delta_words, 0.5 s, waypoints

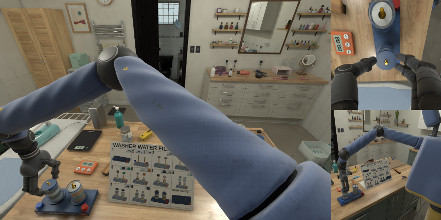R -529 634 417, -1 100 -1, -17 -1 -98, 49, tips 0 -36 176, 15 36 178, -15 35 178. Base. Camera 781, 0 51 86, 100 0 0

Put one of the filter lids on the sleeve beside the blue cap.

R right 0 tipaway 0 open 13t500492500i500507500m500507500 B500500500
